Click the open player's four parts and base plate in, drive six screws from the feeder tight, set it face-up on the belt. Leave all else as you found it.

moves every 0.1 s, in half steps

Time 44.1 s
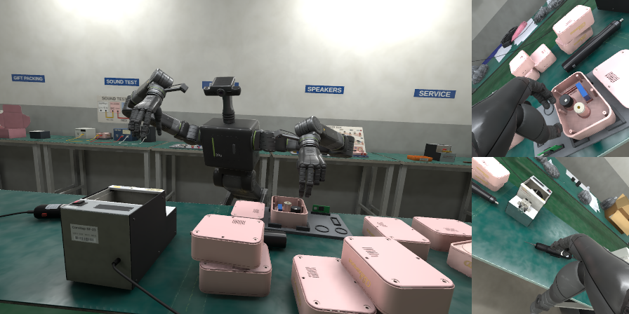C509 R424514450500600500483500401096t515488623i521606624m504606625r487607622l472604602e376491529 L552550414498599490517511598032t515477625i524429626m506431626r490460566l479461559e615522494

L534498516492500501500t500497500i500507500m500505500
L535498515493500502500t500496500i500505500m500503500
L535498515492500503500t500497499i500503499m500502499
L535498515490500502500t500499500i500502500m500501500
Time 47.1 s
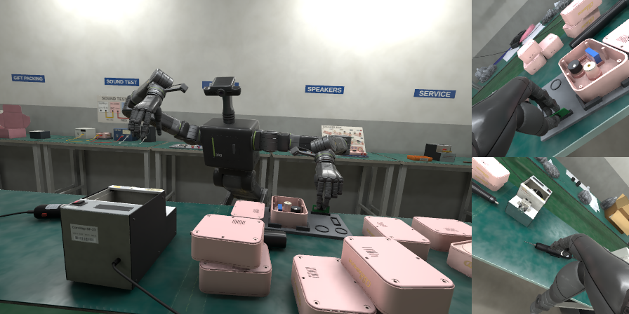C509 R424514450500600500483500401096t515488623i521606624m504606625r487607622l472604602e376491529 L569562420496598480517521596005t515464625i524445627m506444626r490460566l479461559e623523517

Lt500496499i499506498m500502499
Lt501488496i498507498m500503498r500500498l500500499
L500500503t502481493i498508497m500504497r500500497l500500497
L500494503t503479492m500505497r500500497
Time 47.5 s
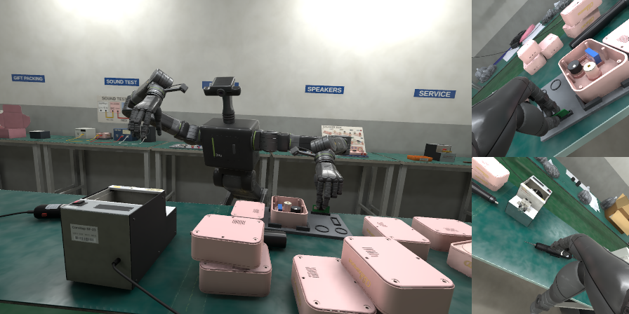C509 R424514450500600500483500401096t515488623i521606624m504606625r487607622l472604602e376491529 L569562420496598480517521596002t515464625i524448626m506446625r490460564l479461558e623523517

L500470503t502481493i498509496r500500497
L496442499t502483494i497511496r500500497l501499498
L480424490t502484494m499507496r500500497l501499498
L462426477
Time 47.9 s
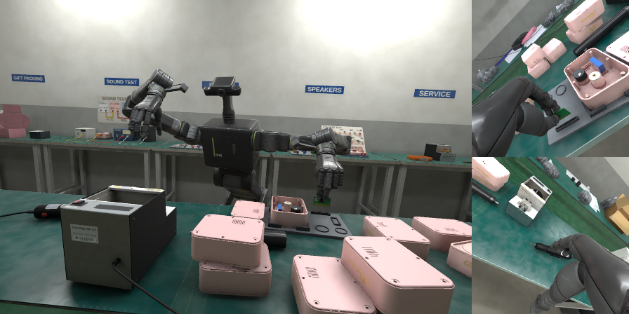C509 R424514450500600500483500401096t515488623i521606624m504606625r487607622l472604602e376491529 L568553419496598480517521596001t515463624i525447626m507446625r490460561l479460555e623523514

L438452458t503484494r500500497l500500498
L419480447
L410496442l500500498
L412500443499498499500r500499498l500499498
